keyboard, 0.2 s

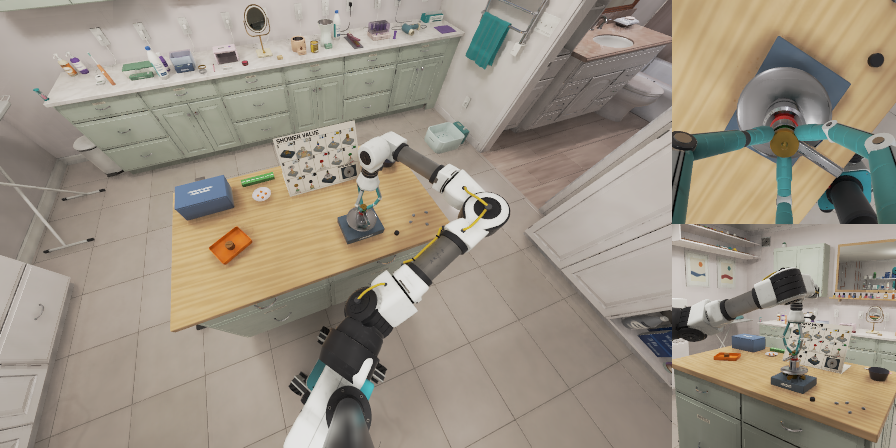R 116 783 569, 0 100 0, 37 0 -93, 22, tips 0 -17 198, 16 9 199, -15 9 199. Base. Head -59 58. Camera 1838, 0 85 52, 100 0 0

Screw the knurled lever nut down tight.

> e23 x15
